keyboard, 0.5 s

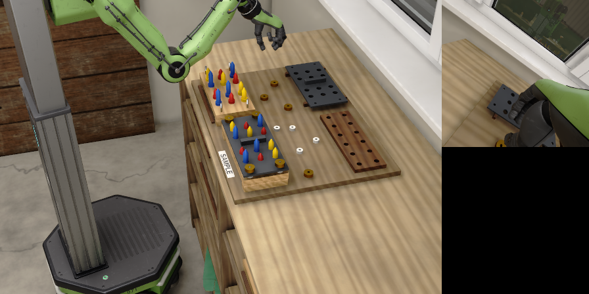R 120 908 1733, 0 100 0, 98 0 21, 23, tips 15 28 125, 24 65 125, 7 66 126, -10 40 66. Base. Camera 1060, -2 60 80, 100 4 0

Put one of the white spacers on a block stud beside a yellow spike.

> w1 B 0 0 -2.4
